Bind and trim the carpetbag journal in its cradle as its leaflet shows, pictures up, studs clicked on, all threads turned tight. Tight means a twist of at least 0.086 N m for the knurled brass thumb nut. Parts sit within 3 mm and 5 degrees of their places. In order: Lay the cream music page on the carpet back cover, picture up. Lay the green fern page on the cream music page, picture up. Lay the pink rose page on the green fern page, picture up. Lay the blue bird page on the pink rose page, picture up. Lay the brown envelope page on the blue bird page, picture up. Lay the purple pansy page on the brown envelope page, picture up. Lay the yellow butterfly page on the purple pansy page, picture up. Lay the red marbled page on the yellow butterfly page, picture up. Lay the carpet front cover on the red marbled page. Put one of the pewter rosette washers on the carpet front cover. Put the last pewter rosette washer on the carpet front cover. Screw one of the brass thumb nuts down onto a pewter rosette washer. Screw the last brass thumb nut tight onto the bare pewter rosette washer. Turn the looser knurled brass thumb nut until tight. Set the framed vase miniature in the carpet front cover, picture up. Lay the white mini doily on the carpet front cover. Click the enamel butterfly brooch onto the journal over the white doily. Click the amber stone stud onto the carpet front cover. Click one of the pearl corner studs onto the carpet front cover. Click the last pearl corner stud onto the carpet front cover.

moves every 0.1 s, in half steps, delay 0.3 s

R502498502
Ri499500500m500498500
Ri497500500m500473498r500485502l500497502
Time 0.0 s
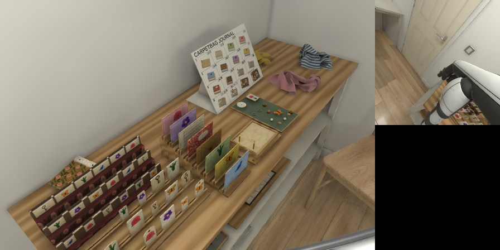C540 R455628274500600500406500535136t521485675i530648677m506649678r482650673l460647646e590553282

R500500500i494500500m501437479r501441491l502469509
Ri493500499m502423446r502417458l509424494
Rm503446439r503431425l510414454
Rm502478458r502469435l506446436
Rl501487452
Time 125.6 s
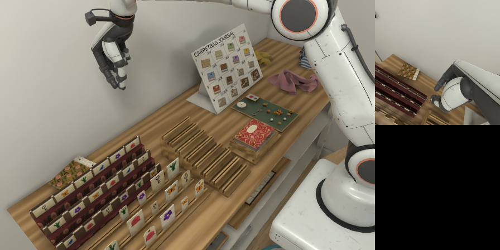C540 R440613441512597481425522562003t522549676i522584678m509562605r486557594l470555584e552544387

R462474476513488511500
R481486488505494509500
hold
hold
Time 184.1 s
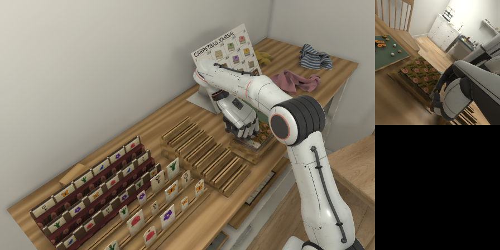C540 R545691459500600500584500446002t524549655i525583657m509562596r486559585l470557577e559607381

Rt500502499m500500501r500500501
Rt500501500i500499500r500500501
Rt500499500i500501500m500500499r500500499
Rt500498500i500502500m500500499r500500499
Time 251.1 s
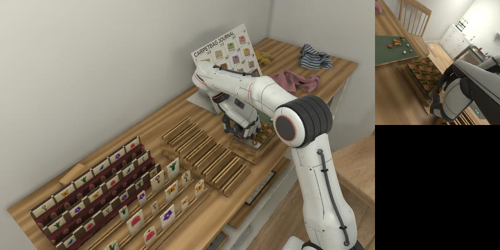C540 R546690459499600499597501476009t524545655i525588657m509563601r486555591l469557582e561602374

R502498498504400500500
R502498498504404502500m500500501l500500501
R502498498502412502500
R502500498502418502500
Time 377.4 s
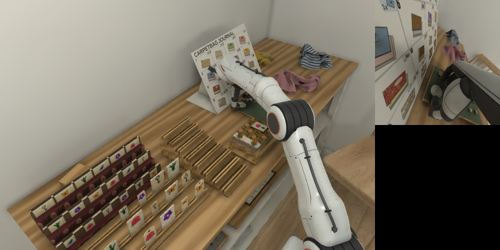C540 R559702525500600500577500564019t524539655i524596657m509562605r486557594l470555585e564623401

Rl501501496
Rt500504499i500496499m500500495r500500496
R500492498m500500495r500500496l501501496
R500488498r500500496
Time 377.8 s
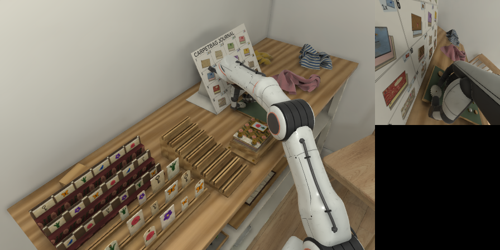C540 R559702525500600500577500564019t524537654i524594656m509562603r486557592l470556583e564623401

R500480498m500500496r500501496l500501497
R500476498m500500496r500501496l500501497
R500478498
R500486498m500501497r499501497l500501497
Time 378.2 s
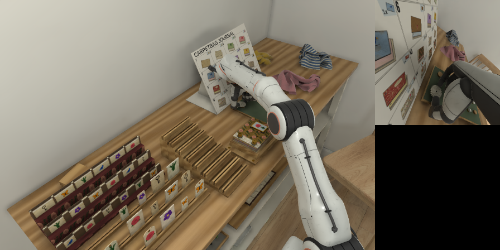C540 R559701525500600500577500564019t524538654i524594657m509562597r486557587l470557578e564623401

hold
R502496498m500501498r500502498
hold
hold
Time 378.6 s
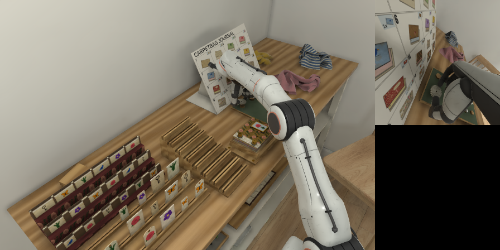C540 R559697525500600500577500564019t524538654i524594657m509563593r486558583l469558575e564622400

R499492490500506500500
R500488480500512500500
R499480464500520502500
R501474446500528504500
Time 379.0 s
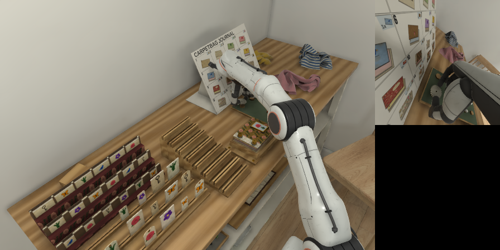C540 R559697525500600500577500564020t524538654i524594657m509563591r486560581l469559574e564622400

R501462426499538506500
R499456407497548506500
R500454398498554504500
R500458392496556504500
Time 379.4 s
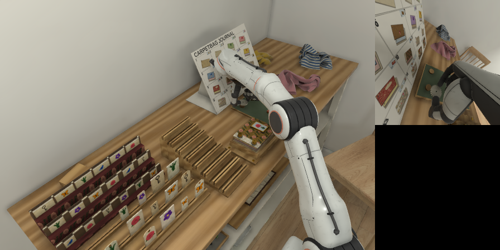C540 R559693516497600501587502549020t524538654i524594657m509563591r486560581l469559574e564618397

R501466388496556502500
R503474386494556499500
R505486386494556499500
R505496388492556497500
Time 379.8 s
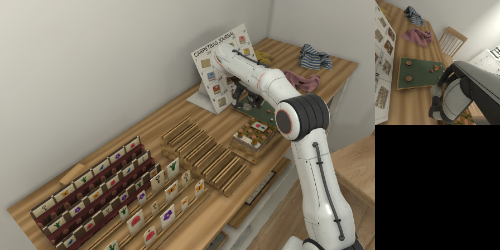C540 R559684494493600504599506511020t524538654i524594657m509563591r486560581l469559574e564609387

R502506396490552495500
R501514406488546495500
R499520426490538495500
R497520445490530497500
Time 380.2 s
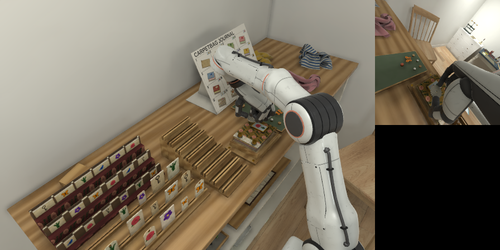C540 R559681470496600506595506469020t524538654i524594657m509563591r486560581l469559574e566603377

R497514466492518497500
R500510480494510499500
R499506490496504500500
R500502496
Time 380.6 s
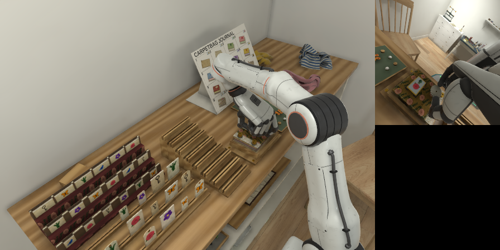C540 R559685456499600502584502446020t524538654i524594657m509563591r486560581l469559574e567601374

R500500498498500500500
R500498498
hold
hold
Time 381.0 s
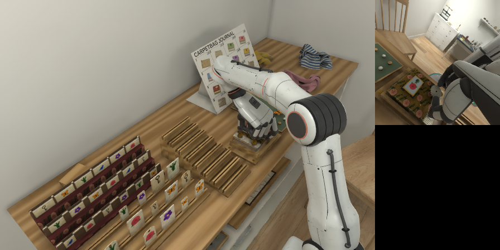C540 R559686454500600500582500443020t524538654i524594657m509563591r486560581l469559574e566601375

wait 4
R506500503
R509504507
R513506511
R515508513
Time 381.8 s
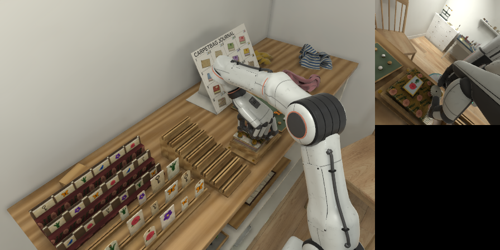C540 R559686454500600500582500443020t524538654i524594657m509563591r486560581l469559574e566601375

R511506511
R506504505
R502502500
R502502498
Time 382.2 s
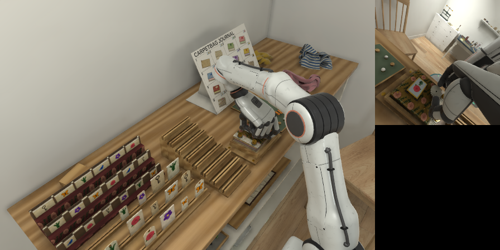C540 R561688457500600499582500443020t524538654i524594657m509563591r486560581l469559574e567602377

hold
R502500500t502504499
R500500500
hold
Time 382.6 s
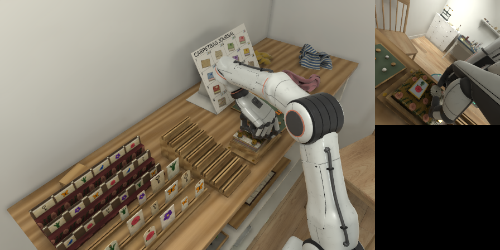C540 R562689458500600500582500443020t524538654i524594657m509563591r486560581l469559574e567603378

R498500496
hold
R502500496
R502500498
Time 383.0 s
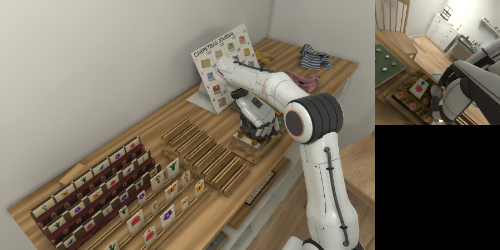C540 R562689458500600500582500443020t525538654i524594657m509563591r486560581l469559574e567603378

R502502498
R500504500
R500506500
R500504498
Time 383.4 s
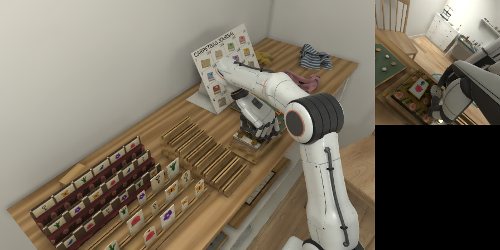C540 R562690458500600500582500443020t525538654i524594657m509563591r486560581l469559574e567603378

hold
hold
hold
Rt500502500i501498499
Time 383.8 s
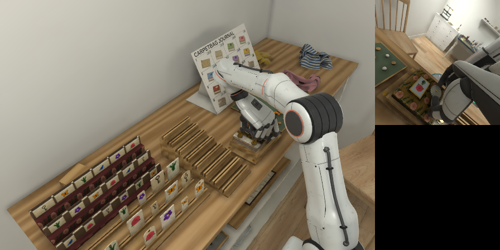C540 R562691458500600500582500443020t525538654i524594657m509563591r486560581l469559574e566603378

Rt500501500i500499500
Rt500499500i500501500
Rt500498500i500502500
Rt500497500i500503500
Rt499497500i499505500m500499506r500499503l501498503
Rm500500508l501497505
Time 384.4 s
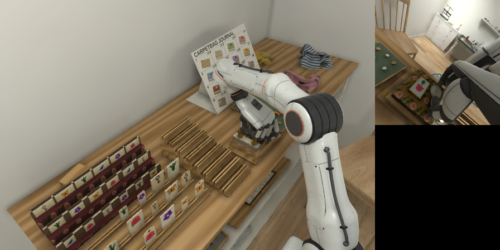C540 R562691458500600500582500443020t525537655i524594657m509563591r486560581l469559574e566603378

Rm500500509r500498508l501496505
Rm500499508l500499506
Rr500499506l500500505
Rl500501504
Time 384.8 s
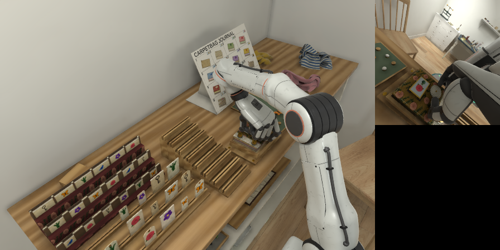C540 R562691458500600500582500443025t524534655i523599657m509562597r486559584l470557577e566603378

Rm500500501r500500503
hold
Rl501500501
R500490498m500500501
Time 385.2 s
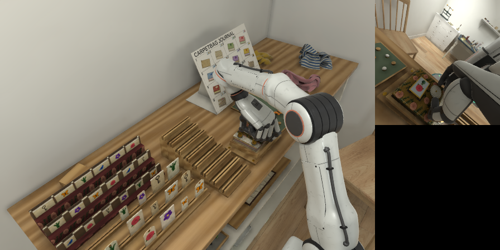C540 R562691458500600500582500443026t524534655i523600657m509561604r486557592l469555584e566603378

R500476498
R502470500
R502474500
R500484498500502500500
hold
